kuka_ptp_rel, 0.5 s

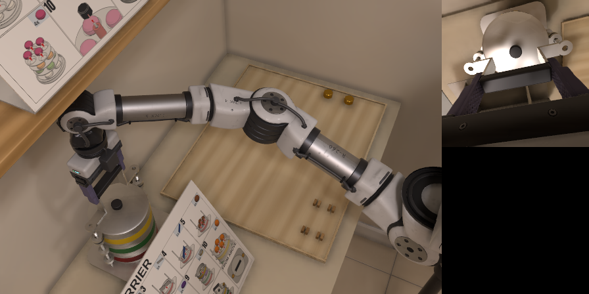R joints 14 106 -87 54 -79 102 41, 868 159 1130, 0 0 -100, 2 -100 0, 88. Torso joints 686. Base. Camera 338 536 1954, 33 -54 -78, -88 -47 -5

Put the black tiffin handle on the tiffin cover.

PTP_REL {A1 0.07, A2 -0.61, A3 -0.28, A4 0.50, A5 -0.27, A6 -0.64, A7 0.28}
GRIP(77.6)
